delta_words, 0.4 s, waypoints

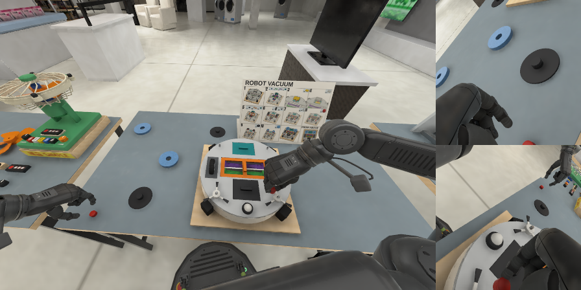R 172 421 197, 0 100 1, -98 0 -21, 6, tips 15 31 124, 16 59 125, 7 45 62, -10 42 56, -22 42 51. L -437 499 163, 0 100 0, -55 0 -84, 20, tips 15 -23 124, 15 -72 126, 6 -43 74, -10 -40 66, -21 -39 59. Base. Head -11 46. Camera 1381, 1 74 67, 100 -1 0

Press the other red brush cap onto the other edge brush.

R right 25 down 7 near 14 tipaway 0 close 6t503527489i505474488m500500500r500499501l500500500 L left 1 down 1 away 1 tipaway 0t500500500i500501500m500500500r500500500l500499499 B500500500
